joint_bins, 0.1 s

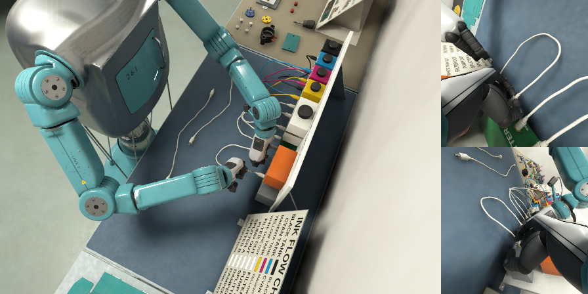R joints 39 29 -41 93 62 -62 -64, 518 -113 87, 42 0 -91, 0 100 0, 11, tips 17 29 107, 17 66 108, 6 43 74. L joints 52 1 -48 62 39 -73 -59, 556 23 50, 33 32 -89, 0 94 34, 1, tips 18 -35 106, 19 -57 107, 7 -45 63. Torso joints 392. Base. Camera 566 -490 1088, -14 41 -90, 90 43 6

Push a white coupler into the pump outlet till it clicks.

128 128 128 128 128 128 128 29 128 128 128 128 128 128 128 128 128 128 128 128 128 128 128 128 0 128 128 128 128 128 128 128 128 128 128 128 128 128
